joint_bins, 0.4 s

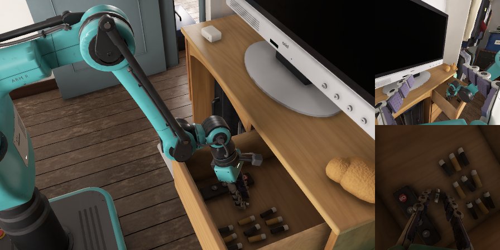R joints 7 81 160 -11 75 38, 650 -303 597, 23 -22 -95, -69 -72 0, 32. L joints 14 15 157 85 60 110, 522 68 1116, 68 -73 -7, -68 -67 30, 116. Torso joints 149. Camera 327 -852 1482, 22 70 -68, 93 -35 -6

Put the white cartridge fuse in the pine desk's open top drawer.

128 104 123 128 128 128 70 128 128 128 128 128 128 255 128
